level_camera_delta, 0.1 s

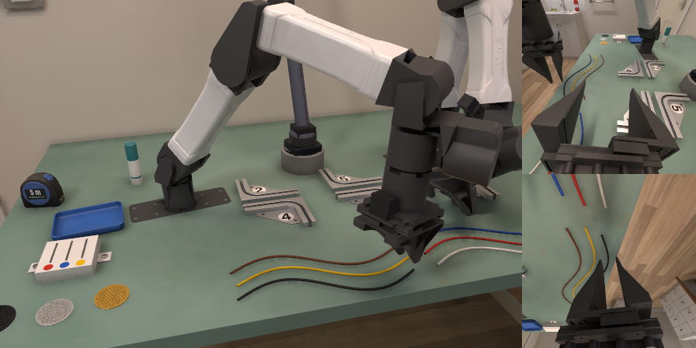R 205 390 492, -7 99 -9, 60 -3 -80, 23. L 251 339 655, -94 19 -29, -25 20 95, 75. Camera 1244, -1 46 89, 100 3 0

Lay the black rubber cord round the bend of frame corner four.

R501501500500499501500
